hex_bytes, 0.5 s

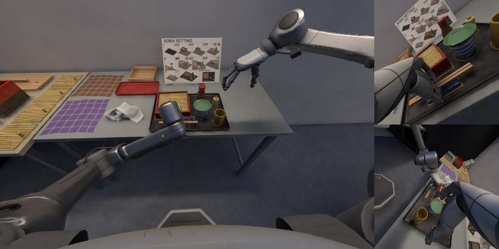R 226 327 486, 0 100 1, -100 0 -5, 104, tips 9 -10 133, 25 113 135, 6 113 135, -11 113 132. L -50 536 460, 0 100 7, 3 7 -100, 2, tips 18 -38 122, 19 -64 124, 7 -48 69, -11 -46 62. Base. Head -3 50. Camera 1393, 0 77 64, 100 0 0

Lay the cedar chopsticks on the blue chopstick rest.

8008008008008008000008008008008008008008008008008008008007FF803840800800800FEF800800800800800800800800800800800800800800800800800
